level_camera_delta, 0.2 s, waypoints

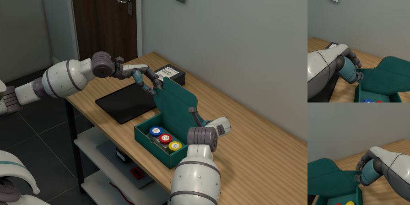R 203 982 1156, -26 64 72, 94 0 33, 17, tips 22 39 153, 30 77 154, 6 77 154. L 5 976 1394, 65 65 -39, -51 0 -86, 19, tips 22 -38 153, 30 -77 155, 6 -78 155. Base. Camera 1153, 0 60 80, 100 0 0

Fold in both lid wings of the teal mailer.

R494500508500499500503t500498500i500502500m500502500 L506500492500500500501t500501500i500500500m500499500 B500500500
